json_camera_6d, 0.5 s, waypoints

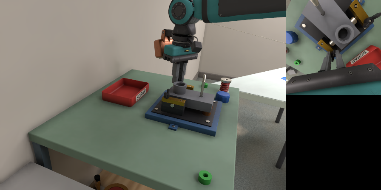R 122 -53 722, -4 90 43, -84 20 -50, 15. Camera 1190, 4 -90 -43
{"arm": {"position": [0.122, -0.053, 0.722], "rotation": [0.535, 0.379, -0.755, -0.844, 0.200, -0.498], "gripper": 0.015}}

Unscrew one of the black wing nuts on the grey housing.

{"arm": {"position": [0.121, -0.054, 0.722], "rotation": [0.968, -0.078, 0.238, 0.248, 0.423, -0.872], "gripper": 0.007}}
